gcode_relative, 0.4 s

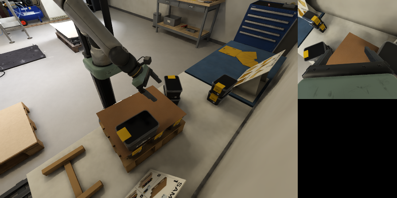R 603 -11 1058, 53 44 -72, 56 -82 -9, 110. Base. Camera 921 -353 1484, -51 47 -73, 68 74 0

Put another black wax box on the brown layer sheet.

G91 G1 X-23.9 Y57.0 Z-13.2 A1.2 B0.9 C-16.9 S110.0
